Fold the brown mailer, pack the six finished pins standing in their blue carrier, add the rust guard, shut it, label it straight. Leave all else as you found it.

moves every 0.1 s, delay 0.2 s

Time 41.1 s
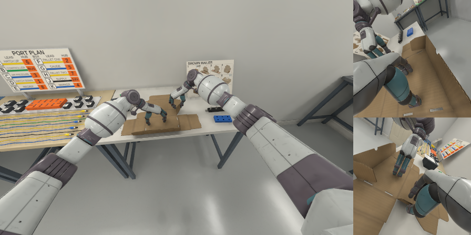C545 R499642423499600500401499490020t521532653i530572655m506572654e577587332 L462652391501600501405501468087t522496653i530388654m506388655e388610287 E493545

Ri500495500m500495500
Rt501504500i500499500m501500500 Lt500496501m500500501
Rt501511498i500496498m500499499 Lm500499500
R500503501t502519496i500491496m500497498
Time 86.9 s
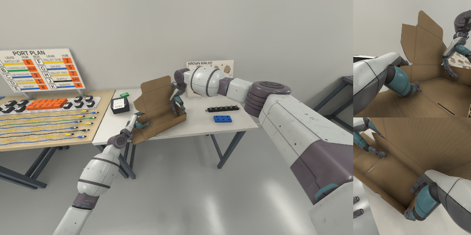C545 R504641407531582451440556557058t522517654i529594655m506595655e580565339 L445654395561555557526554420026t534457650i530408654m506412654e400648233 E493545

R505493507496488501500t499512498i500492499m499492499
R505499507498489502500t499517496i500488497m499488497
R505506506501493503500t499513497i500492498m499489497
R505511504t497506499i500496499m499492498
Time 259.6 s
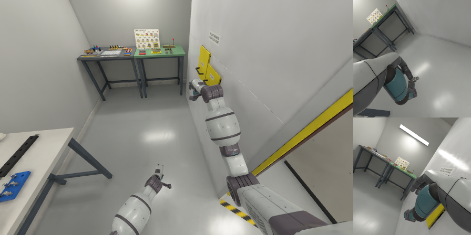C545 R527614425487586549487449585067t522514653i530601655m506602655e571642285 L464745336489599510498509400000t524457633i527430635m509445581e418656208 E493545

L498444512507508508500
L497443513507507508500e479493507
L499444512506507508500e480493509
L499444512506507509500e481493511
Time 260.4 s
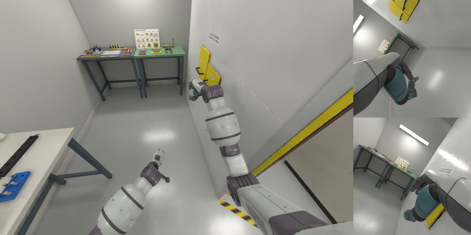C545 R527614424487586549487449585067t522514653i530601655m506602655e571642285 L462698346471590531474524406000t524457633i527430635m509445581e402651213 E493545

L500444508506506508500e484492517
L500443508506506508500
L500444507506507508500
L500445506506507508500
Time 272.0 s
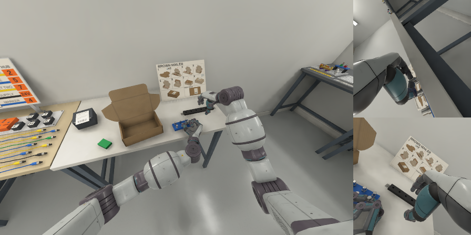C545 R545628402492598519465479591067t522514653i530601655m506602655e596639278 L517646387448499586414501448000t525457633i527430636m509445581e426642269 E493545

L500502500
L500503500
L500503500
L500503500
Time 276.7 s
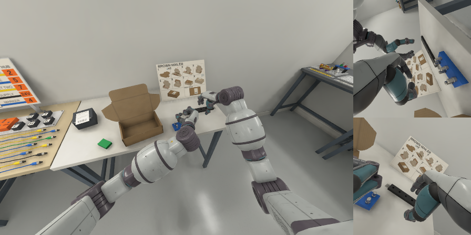C545 R545628402492598519465479591067t522514653i530601655m506602655e594639277 L505620381445525580419508442004t524459633i526424635m509446593e418639270 E493545

B486530509
B484533510
B482535511
B482535512
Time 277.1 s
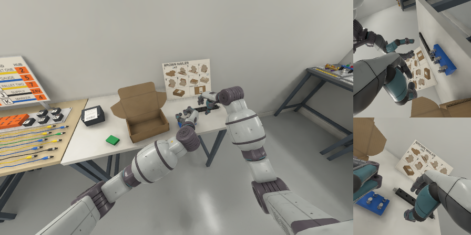C545 R545628402492598519465479591067t522514653i530601655m506602655e596639278 L505620381445525580419508442004t524459633i526424635m509446593e420640271 E493545

B483534511
B484531510
B486527509
B489522507
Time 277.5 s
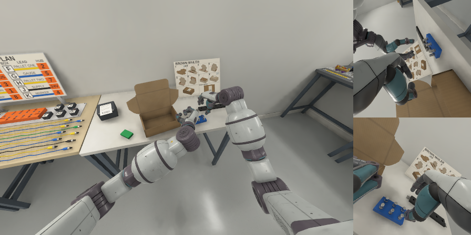C545 R545628402492598520465479591067t522514653i530601655m506602655e594639278 L505620381445525580419508442004t524459633i526424635m509446593e418640270 E493545

B493515505
B497507503
hold
hold
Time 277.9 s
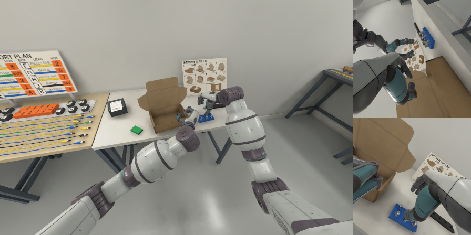C545 R545628402493598520465479591067t522514653i530601655m506602655e596639279 L506620381445525580419508442004t524459633i526424635m509446593e420640271 E493545

hold
hold
hold
L499500500
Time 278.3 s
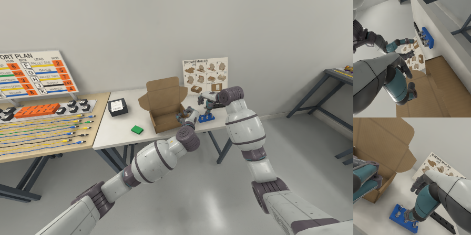C545 R545628402492598519465479591067t522514653i530601655m506602655e595639278 L505620381445525580419508442004t524459633i526424635m509446593e419639271 E493545

hold
hold
hold
hold
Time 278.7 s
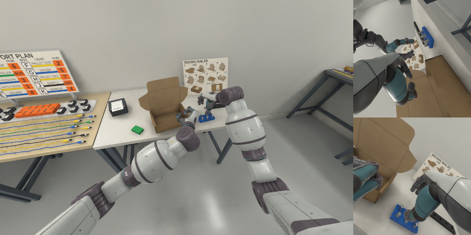C545 R545628402492598519465479591067t522514653i530601655m506602655e596639278 L505620381445525580419508442004t524459633i526424635m509446593e420639271 E493545

Li500499501
Lt501506506i499492509m500500508
Lt500520517i496474519m499495529
Lt501540519i501457517m497457555
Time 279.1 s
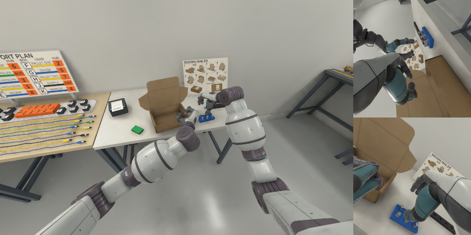C545 R545628402492598519465479591067t522514653i530601655m506602655e596639278 L505620381445525580419508442004t524459633i526424635m509446593e420639271 E493545

Lt498544511i503462507m496429549
Lt498529503i506475499m499435527
Lt498514498i504490498m501467505
Lt499506498i502496499m501487499
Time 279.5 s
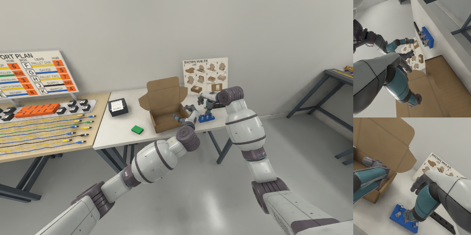C545 R545628402492598519465479591067t522514653i530601655m506602655e596639278 L505620381445525580419508442099t523504654i527377655m504392654e420639271 E493545

Lt499504499
Lm500497500
Ri500501500 L499500500t500494501i500505501m500502500
R506503501496501498500t500496500i500504500m500504500 L490498498496499496500t500489501i500508501m500506500
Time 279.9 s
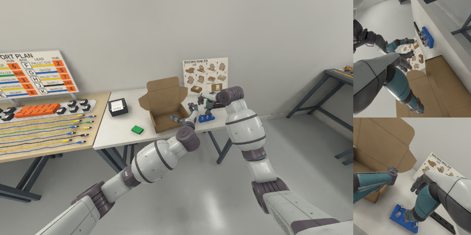C545 R545628402492598519465479591067t522514653i530601655m506602655e596639278 L505620381445525580419508442119t522514652i530371653m506370654e420639271 E493545

R514506502490503496500t500495500i500505500m500505500 L478495495491497491500t500488501i500510501m500509500
R519507503487505495500 L470492494487495487500t500489500i500510500m500510500
R518508503486505495500 L468492494486495486500t500490500i500510500m500511500
R513506502490503497500 L468493494486495487500t500489500i500510500m500511500
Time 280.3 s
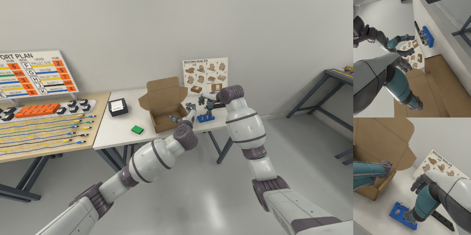C545 R549630402496599511467488594075t521511653i530606655m506606655e597636283 L500619380446535576421510439102t522502653i529381655m506377654e417640269 E493545

L468493494487495487500i500510500m500511500e488497498
L468492494487495487500t500494500i500510500m500511500
L467492494487495487500t500496500i500504500m500505500
L467494495486495487500t500496500i500504500m500505500
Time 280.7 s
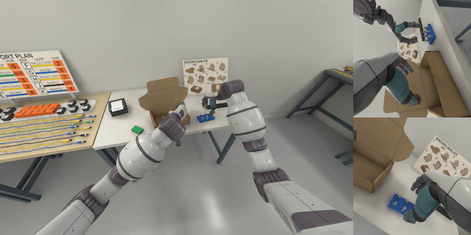C545 R553632402500600500470500595076t521510653i530606655m506606655e598633286 L487618377450559564428512432076t522490653i529394655m506392654e412639268 E493545

R500500500 L468496496486494487500t499500500i500501500m500501500
L468497497487494487500t500496500i500504500m500502500
L468500497487495487500t500499500i500501500m500502500
L463503497487495487500t500498500i500501500m500501500
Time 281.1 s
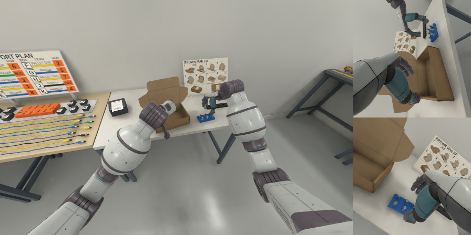C545 R553631402500600500470500595076t521510653i530606655m506606655e598633286 L474616374459578548435512425068t521487653i529399655m506397654e409638267 E493545

L458507497486495487500i500499500m500502500
L455513499486495487500m500501500
L456517500487495487500
L456519501487495487500
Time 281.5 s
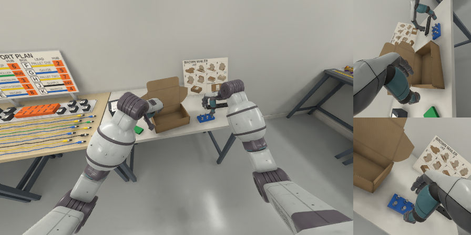C545 R553631402500600500470500595076t521510653i530606655m506606655e598633286 L459619371473592529442509419065t521485653i529400655m506399654e403638263 E493545

L456520501487495487500
L455520501487495487500
L456521500487495487500
L470515500491496491500
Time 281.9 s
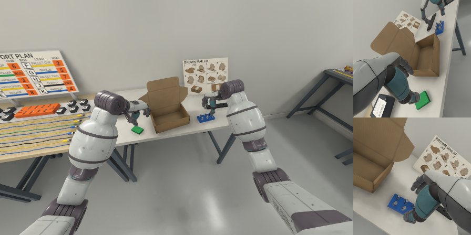C545 R553631402500600500470500595076t521510653i530606655m506606655e598633286 L441627371490599511449504414065t521485653i529400655m506399654e397637258 E493545

L487506501
hold
L501499500500500501500
R500501500t500502500i500499500m500499500 L501501500t500499500i500501500m500501500
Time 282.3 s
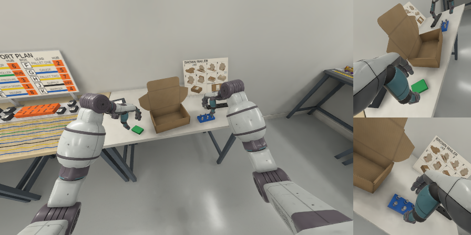C545 R554631402500600500470500595076t521510653i530606655m506606655e598633286 L432632370501600500453501412065t521485653i529400655m506399654e395637256 E493545

R499512501t500504500i500498500 L501513504500501500500t500498500
R499527503t500501500i500499500 L502529508500502500500t500492500i500505500m500502500
R500536503t500502500i500499500 L502537507t500498500i500502500m500502500e508509491
R500533502t500507500i500495500m500497500 L502532504t500495500i500504500m500502500e508509490
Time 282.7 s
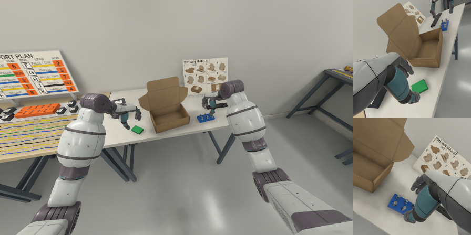C545 R553634403500600500470500595073t522512653i530605655m506606655e597634284 L432635371500600500452500412063t521483653i529401655m506400654e396638256 E493545

R500528500t500501500i500498500m500498500 L501527501t500502500i501500500
R500526499t500499500 L500524499
R500517500 L499516499t500502500
Rt500498500 L500507500i500499500
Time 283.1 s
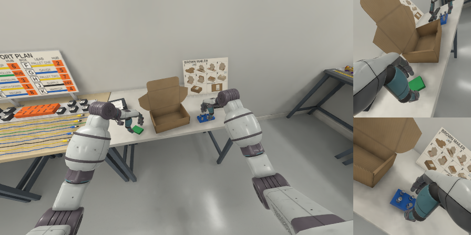C545 R553648403500600500470500595068t522515653i530602655m506604655e597637280 L432648372500600500451500413057t521480653i530404655m506402654e398641251 E493545

hold
Rt500501500i500499500m500499500 Lt500499500i500501500m500501500
Rt500505500i500495500m500495500 Lt500495500i500505500m500504500
Rt500508500i500492500m500492500 Lt500492500i500509500m500508500
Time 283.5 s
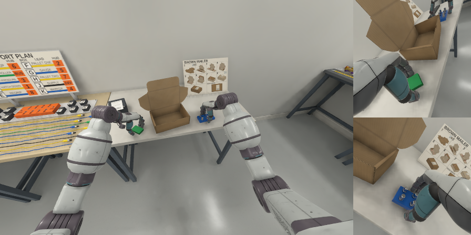C545 R553651404500600500470500595070t521513653i530603655m506604655e596638279 L432651372500600500452500413058t521481653i530403655m506402654e398641250 E493545

Rt500510500i500490500m500490500 Lt500490500i500510500m500510500
Rt500511500i500489500m500489500 Lt500489500i500511500m500511500
Rt500509500i500501500m500495500 Lt500499500i500502500m500505500
Rt500505499i500497499m500499499 Lt500495499i500504499m500501499
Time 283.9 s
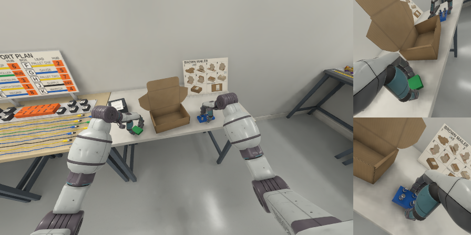C545 R553651404500600500470500595053t521521653i530594655m506595655e597638279 L432651372500600500452500413041t521473653i530412655m506411655e398641251 E493545

Rt501514497i499491498m500496498 Lt501485496i499509497m500503498
R500500500t501522495i499484497m500492497 L500500500t502476494i499514496m500506498
R500493500 L500493500m500506498
R500484500t502523495i500483497m500490498 L500484499t502477495i500516496m500509498
R500468501 L501471496t501486497
